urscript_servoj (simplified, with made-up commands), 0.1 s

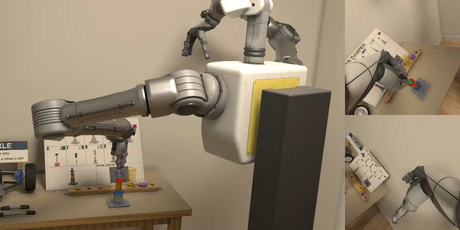R joints 94 74 -47 110 -94 98 -122, 524 -202 584, 0 0 -100, 100 0 0, 104, tips 9 -10 133, 25 112 135, 7 113 135, -11 113 131. L joints 52 60 -75 126 42 -48 38, 549 129 165, 0 2 -100, -65 76 1, 5, tips 17 -39 134, 25 -59 135, 7 -61 134, -11 -43 69. Torso joints 830. Base. Camera -839 1092 734, 74 -64 -21, -65 -76 6
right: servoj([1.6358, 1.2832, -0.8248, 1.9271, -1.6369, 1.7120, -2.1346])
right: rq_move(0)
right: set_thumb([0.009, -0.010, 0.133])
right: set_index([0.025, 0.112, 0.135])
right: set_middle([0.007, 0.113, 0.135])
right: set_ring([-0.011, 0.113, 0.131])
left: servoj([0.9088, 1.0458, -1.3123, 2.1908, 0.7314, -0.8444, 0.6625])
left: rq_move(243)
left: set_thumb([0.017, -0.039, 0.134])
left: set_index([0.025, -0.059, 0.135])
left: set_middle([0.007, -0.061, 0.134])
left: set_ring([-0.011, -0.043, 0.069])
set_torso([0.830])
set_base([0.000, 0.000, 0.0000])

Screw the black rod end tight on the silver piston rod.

right: servoj([1.6359, 1.2822, -0.8254, 1.9248, -1.6371, 1.7122, -2.1362])
left: servoj([1.1442, 1.0777, -1.4822, 2.0755, 1.3627, -0.6029, -0.1152])
left: rq_move(255)
left: set_thumb([0.018, -0.054, 0.128])
left: set_index([0.023, -0.051, 0.132])
left: set_middle([0.006, -0.055, 0.132])
left: set_ring([-0.011, -0.043, 0.066])
set_base([0.000, 0.000, 0.0004])
